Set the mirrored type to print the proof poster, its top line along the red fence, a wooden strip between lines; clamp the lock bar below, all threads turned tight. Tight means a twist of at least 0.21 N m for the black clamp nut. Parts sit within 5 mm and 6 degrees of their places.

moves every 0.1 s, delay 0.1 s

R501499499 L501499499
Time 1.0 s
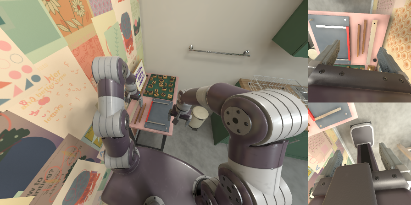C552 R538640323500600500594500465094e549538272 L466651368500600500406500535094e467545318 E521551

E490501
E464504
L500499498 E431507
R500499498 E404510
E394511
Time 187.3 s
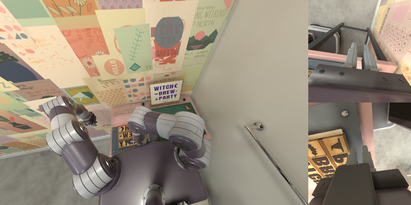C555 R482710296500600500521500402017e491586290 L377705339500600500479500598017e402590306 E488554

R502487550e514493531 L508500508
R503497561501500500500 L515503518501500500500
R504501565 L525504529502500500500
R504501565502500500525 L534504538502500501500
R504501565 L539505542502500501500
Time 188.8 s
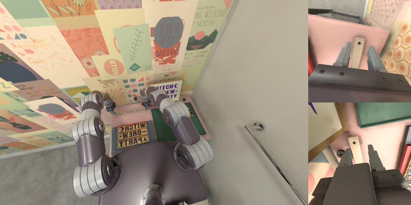C555 R484709387499600503520503402042e508609334 L407710373499600505479495598042e423604322 E488554

hold
R501499500
hold
hold
hold
R502508499 L502508500
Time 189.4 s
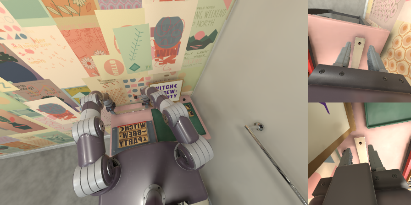C555 R484709390499600504520504402042e509613335 L407710373499600505479495598042e423604322 E488554

R502516498 L503517501
R502521498 L503522501
R502521498 L502521501
R502517498 L502518500
R502512499 L501513500
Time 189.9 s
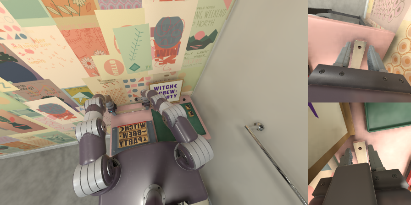C555 R484717390500600504520504402042e509621335 L408719374499600504479496598042e424613322 E488554

R501506499 L501506499
hold
hold
hold
R501499498500500500460 L501500499501500500460
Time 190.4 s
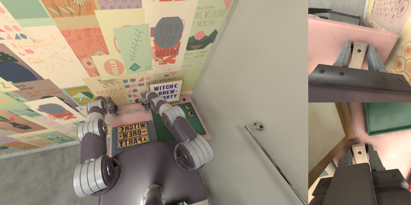C555 R484721390499600505520505402042e509625335 L408722374499600505479495598042e424617322 E488554

R501499498500500500460 L501500499501500500460
R501499499500500500470 L500500502501500501466
L500500500500500500500
hold
hold
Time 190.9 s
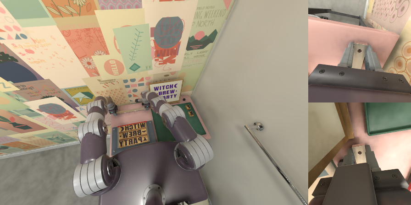C555 R484721390499600504520504402030e509625335 L408722374499600504480495598030e424617322 E488554

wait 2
R501491499 L501492499
R501483498 L501483499
R501473498 L501473498
R501469497 L501469497
R501472497 L501472497
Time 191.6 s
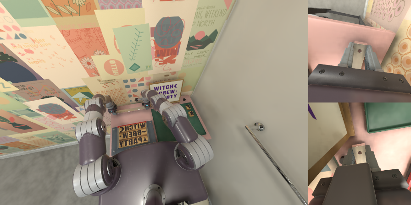C555 R485714389499600505520505402030e509614335 L408715373499600505480495598030e424607322 E488554

R501479497 L501479498
R501488498 L501489499
R501495499
hold
L501498499
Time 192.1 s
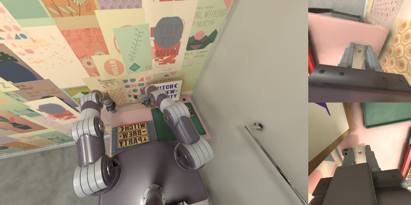C555 R485707389500600505520505402030e509609335 L408709373499600505480495598030e424603322 E488554

hold
hold
hold
R501498498
L501498499
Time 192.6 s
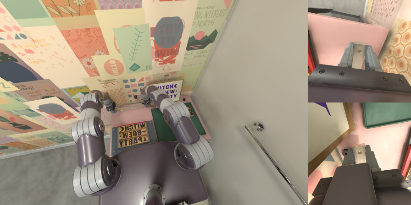C555 R485707389500600505520505402030e509609335 L408708373499600505480495598030e424602322 E488554

hold
hold
hold
R503498489499500500500 L503499489
R506498478498500500500 L506499478499500500500
R508498464 L508498464
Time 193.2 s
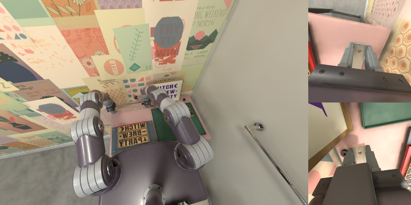C555 R486707385500600504520504402030e509606333 L409709369499600504480496598030e424599321 E488554

R510498454498500500500 L510498454499500500500
R512498447497500499500 L512499447498500500500
R512499446 L512499446
R511500446497501499500 L512500447498500500500
R511500446497501499500 L512500447497500499500
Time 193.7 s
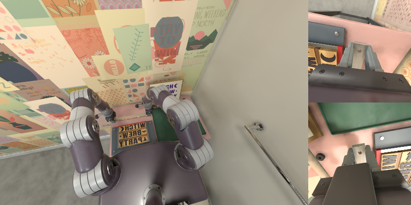C555 R491707359500600501520501402030e509592325 L414709343499600502480498598030e424587316 E488554

R512500447 L512500446498500499500
R512500447 L512500446
R512500446 L512500446
R512500446 L512500446
R511500448e497494476 L512500448
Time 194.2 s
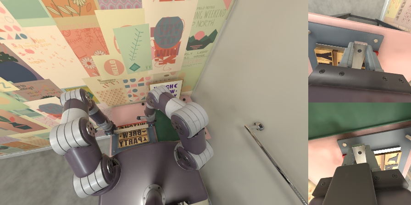C555 R495707334500600500520500402030e508585317 L419709318500600501480499598030e422582310 E488554

R510500452 L511499452
R508500463e498498480 L509499463
R506500476e500500485 L506499475
R503500488e501501491 L504499488
hold
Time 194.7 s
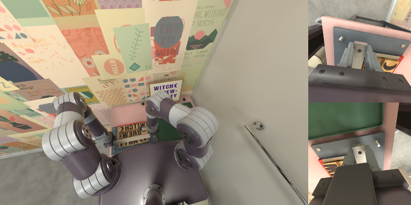C555 R499707315500600500520500402030e507582306 L422709299499600501480499598030e419582305 E488554

hold
L501499500
R501499498 L501499497
R502500488e502501489 L502500487
R503501477e503502481 L503501477
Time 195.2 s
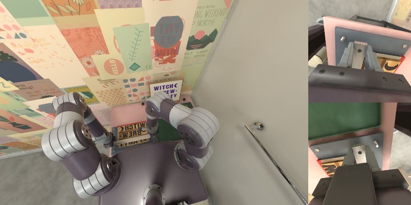C555 R500707313500600499520499402030e508581303 L423709297500600500480500598030e418582304 E488554

R503502472 L504501473
R503503475 L504500475
R502504484 L503501483
R501504493 L502502492
R501505498 L502504498
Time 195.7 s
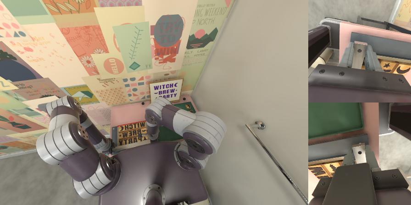C555 R500708304500600500520500402030e507581298 L423709288499600501480499598030e415583301 E488554

R501506499 L502505499
R501504499 L502503499
hold
hold
hold
R501504500 L501504500
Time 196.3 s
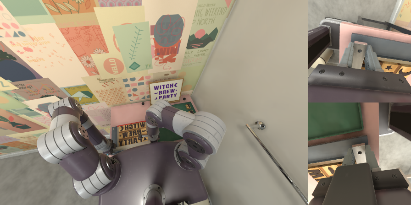C555 R501710303500600499520499402030e508584297 L424711287499600500480500598030e414585301 E488554

R501509500 L501509500
R501511499 L501511499
R501509499 L501510499
R501506500 L501507500
R500503500 L501504500
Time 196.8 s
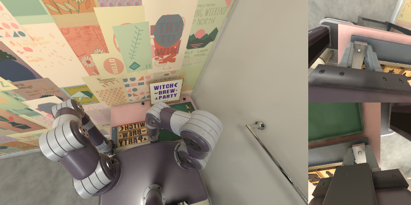C555 R501715303501600499520499402030e507589297 L424716287500600500480500598030e413591302 E488554

R500501500
hold
hold
R501499499500500500510 L501499499500500500510
R501499499500500500508 L501499499500500500508
